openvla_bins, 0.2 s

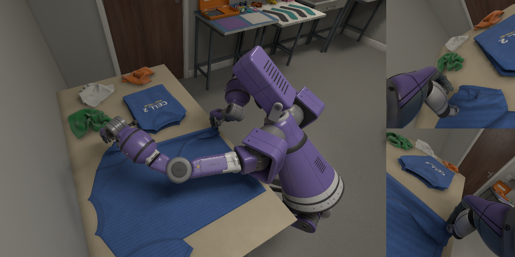R 112 -12 1160, -4 64 76, -48 -68 55, 0, tips 14 44 121, 19 59 125, 5 58 124, -12 54 122. L -369 63 1045, -5 67 74, 74 52 -42, 38, tips 15 -20 124, 21 -73 126, 4 -73 125, -13 -74 121. Base. Camera 1697, 2 -69 -73

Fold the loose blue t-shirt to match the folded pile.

128 128 128 128 128 128 0 128 128 128 128 128 128 128 128 128 128 128 128 125 125 135 129 127 126 130 128 130 128 128 126 128 128 126 128 128 126 128 128 128 128
